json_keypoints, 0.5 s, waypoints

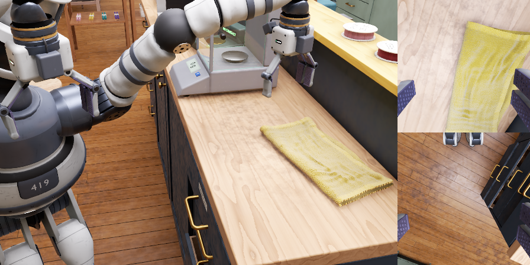R 281 5 1127, 0 0 -100, 0 100 0, 120. L 356 524 1068, 0 0 -100, 7 100 0, 110. Camera 885 -177 1469, -66 54 -52, 63 77 0
{"right": {"points": [281.3, 4.6, 1247.5, 281.4, -65.4, 1127.5, 281.3, 74.6, 1127.5]}, "left": {"points": [355.6, 524.0, 1187.8, 360.5, 589.0, 1067.9, 351.3, 459.1, 1067.8]}}

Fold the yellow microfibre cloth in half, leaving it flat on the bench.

{"done": true}
